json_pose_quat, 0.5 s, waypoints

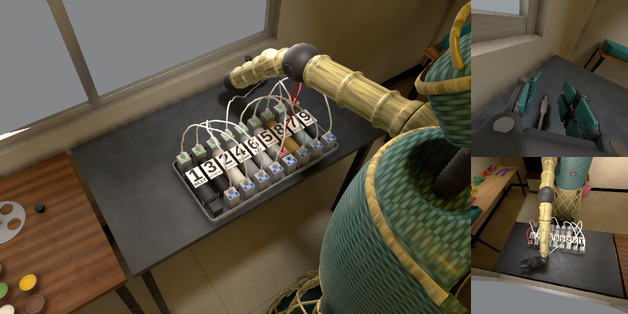R 975 -437 74, 21 -90 -39, -97 -23 0, 44. Base. Camera 13 515 1295, 44 -37 -82, -62 -78 2
{"arm": {"position": [0.975, -0.437, 0.074], "rotation": [0.345, 0.653, -0.518, 0.433], "gripper": 0.044}, "base": [0.000, 0.000, 0.000]}

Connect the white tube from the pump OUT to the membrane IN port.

{"arm": {"position": [0.971, -0.436, 0.044], "rotation": [0.342, 0.651, -0.520, 0.434], "gripper": 0.030}}
